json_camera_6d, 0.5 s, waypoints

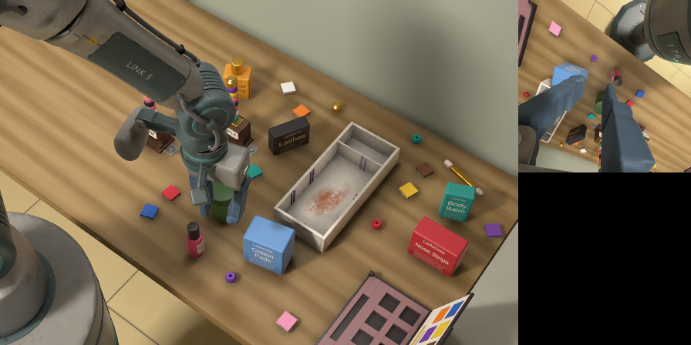R -75 51 1217, 0 58 81, -93 -29 21, 32. Base. Camera 1176, 0 -59 -81
{"arm": {"position": [-0.075, 0.051, 1.217], "rotation": [-0.359, 0.760, -0.542, -0.933, -0.294, 0.206], "gripper": 0.032}, "base": [0.000, 0.000, 0.000]}

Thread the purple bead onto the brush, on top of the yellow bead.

{"arm": {"position": [-0.059, 0.148, 1.289], "rotation": [-0.359, 0.755, -0.549, -0.933, -0.287, 0.216], "gripper": 0.032}, "base": [0.000, 0.000, 0.000]}
